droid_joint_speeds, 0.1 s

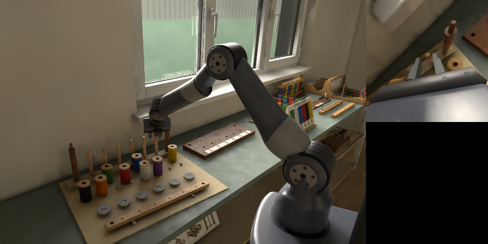R joints 14 52 70 -46 33 73, 671 -241 137, 40 -50 -77, -79 -61 -1, 31. Torso joints 455. Base. Camera 120 703 649, 37 -85 -38, -91 -41 1

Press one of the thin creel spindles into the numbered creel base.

[0.01, 0.02, -0.02, 0.01, 0.00, -0.01, 0.72, -0.001, 0.000, 0.000, 0.00]
